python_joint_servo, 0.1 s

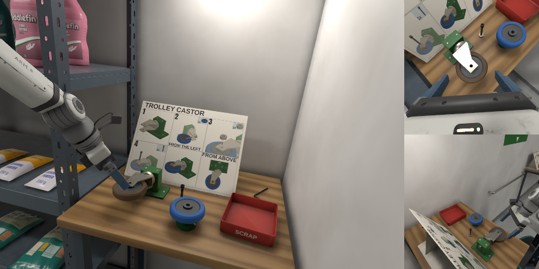R joints -12 3 131 -41 23 -115, 516 35 122, 50 -16 -85, -31 -95 -1, 110. Torso joints 423. Base. Camera 148 -485 469, 79 53 -32, 58 -81 10
arm.servo_j([-0.201, 0.049, 2.285, -0.711, 0.403, -2.016])
arm.gripper.move(0.110)
torso.move(0.423)
base.move(0.000, 0.000, 0.000)

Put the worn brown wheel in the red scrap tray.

arm.servo_j([-0.194, 0.074, 2.279, -0.730, 0.388, -1.998])
